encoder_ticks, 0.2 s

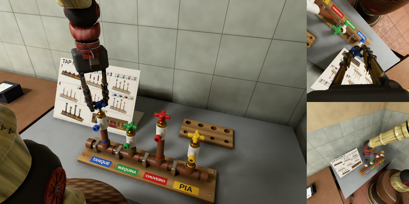R joints 3 -13 33 115 0 45 -28, 419 -21 268, 0 0 -100, -41 91 0, 35. Torso joints 263. Base. Camera -125 -177 638, 82 -4 -57, -4 -100 2
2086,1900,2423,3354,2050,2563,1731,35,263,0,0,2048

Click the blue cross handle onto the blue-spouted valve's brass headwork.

2086,1903,2427,3355,2050,2554,1731,0,263,0,0,2048
